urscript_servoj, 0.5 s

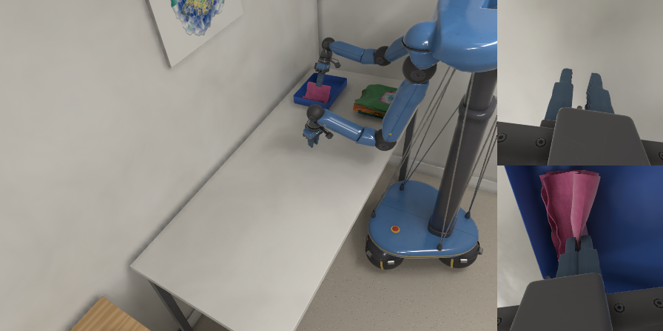R joints 5 43 54 25 -94 -5, 693 -181 888, 9 41 -91, 6 -91 -41, 4. L joints 13 8 108 12 -108 -30, 500 267 863, 18 -17 -97, -37 -92 9, 20. Torso joints 660. Base. Camera -203 1509 2086, 50 -54 -68, -81 -56 -16
servoj([0.0959, 0.7583, 0.9410, 0.4320, -1.6411, -0.0922]) # right
rq_move(244) # right
servoj([0.2297, 0.1462, 1.8870, 0.2154, -1.8849, -0.5185]) # left
rq_move(202) # left
set_torso([0.660])
set_base([0.000, 0.000, 0.0000])

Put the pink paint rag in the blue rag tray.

servoj([0.1224, 0.7614, 0.8919, 0.4507, -1.6044, -0.1365]) # right
rq_move(254) # right
set_base([0.000, 0.000, -0.0001])
